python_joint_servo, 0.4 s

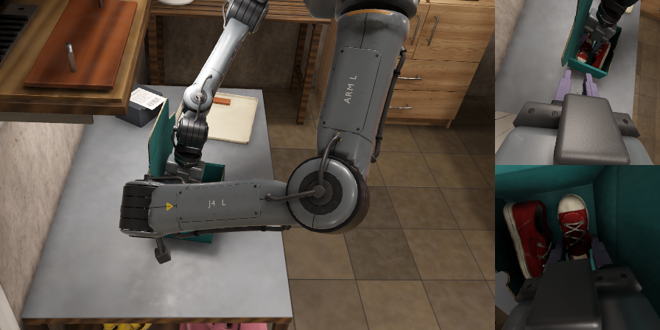R joints 15 14 -69 67 -19 -44 7, 326 -6 35, 17 18 -97, 97 -21 14, 49. L joints 14 46 -40 86 -61 5 7, 369 187 213, -1 -72 -70, -100 0 2, 26. Torso joints 680. Base. Camera 314 908 964, -13 -74 -66, -99 11 8
right.servo_j([0.269, 0.237, -1.205, 1.163, -0.324, -0.775, 0.121])
right.gripper.move(0.049)
left.servo_j([0.244, 0.801, -0.699, 1.499, -1.058, 0.082, 0.123])
left.gripper.move(0.026)
torso.move(0.680)
base.move(0.000, 0.000, 0.000)

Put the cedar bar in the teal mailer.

right.servo_j([0.264, 0.259, -1.190, 1.221, -0.347, -0.812, 0.134])
right.gripper.move(0.064)
left.servo_j([0.244, 0.800, -0.699, 1.498, -1.058, 0.082, 0.123])
